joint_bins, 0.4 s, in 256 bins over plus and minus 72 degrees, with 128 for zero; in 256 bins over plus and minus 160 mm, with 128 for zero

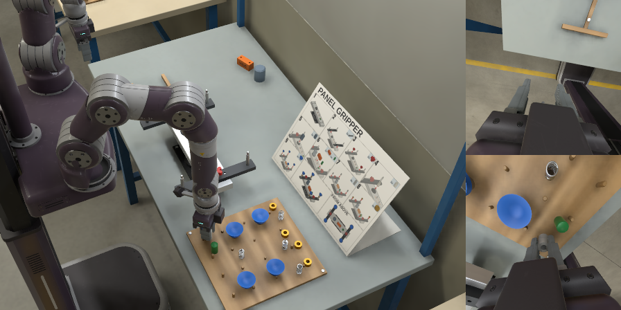R joints 25 33 51 95 2 1 18, 322 -308 28, 0 0 -100, -70 -71 0, 20. L joints 60 15 35 112 0 18 -60, 213 451 167, 0 0 -100, -1 -100 0, 52. Torso joints 815. Base. Camera -42 -1218 1448, 29 60 -74, 90 -44 0

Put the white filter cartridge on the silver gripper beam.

128 124 127 131 126 129 129 0 128 128 128 128 128 128 128 141 128 128 128 128
